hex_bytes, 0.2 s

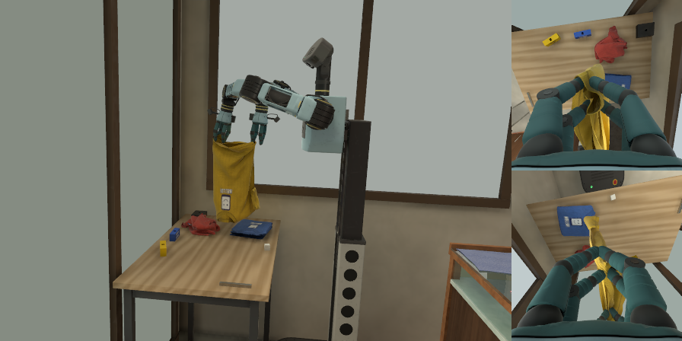R 15 160 1853, -9 100 1, -25 -1 -97, 0, tips 19 -2 131, 19 7 133, -19 21 132, -19 6 127. L -160 159 1867, -19 98 8, 25 -3 97, 0, tips 19 -3 129, 19 -18 132, -19 -8 132, -19 7 128. Base. Camera 1450, 1 16 99, 100 -4 0

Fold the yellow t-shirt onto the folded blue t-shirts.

800800800800800800FFF800800800800800800800800800800800800800800800800800800FFF800800800800800800800800800800800800800800800
